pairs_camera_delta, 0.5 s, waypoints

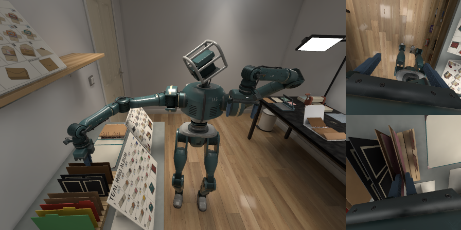R -441 254 816, -1 87 49, -5 -49 87, 12. L 335 -1 778, -2 87 50, -99 -7 9, 110. Base. Camera 1649, 2 -87 -50

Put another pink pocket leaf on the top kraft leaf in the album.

R: position x=+0 y=-3 z=-2 grip=-12 | base forward=+0 left=+0 turn_left=+0.0
